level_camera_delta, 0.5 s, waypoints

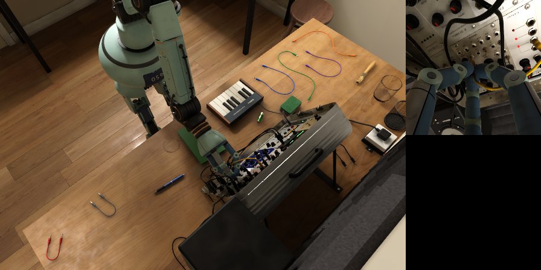R 68 874 365, 57 34 -75, 59 -80 9, 1, tips 0 -8 146, 5 7 146, -8 3 147. Base. Camera 1099, -2 87 50, 100 3 0

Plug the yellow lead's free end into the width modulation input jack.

R505503494501500500503t500516491i484486487m520490486
